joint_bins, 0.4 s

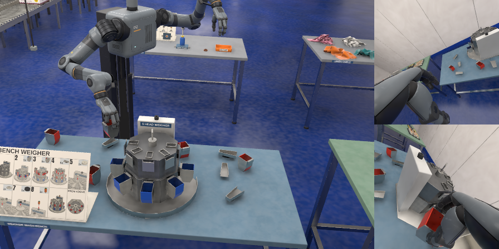R joints -41 32 24 131 36 -62 14, 329 -499 983, -1 1 -100, 95 -31 -1, 47, tips 16 13 123, 26 76 125, 6 76 125, -14 42 56. L joints 22 72 17 131 90 -94 17, 469 281 1313, 1 1 -100, -86 51 0, 69, tips 17 -4 124, 27 -89 125, 6 -89 125, -13 -40 67. Torso joints 792. Base. Camera 1412 -1553 1865, -45 74 -51, 84 54 5

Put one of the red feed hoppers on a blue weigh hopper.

171 161 134 130 133 77 169 84 128 128 128 128 128 128 128 128 128 128 128 128 128 128 128 128 128 128 128 184 128 128 128 128 128 128 128 128 128 128 128 128 128 128 128 128
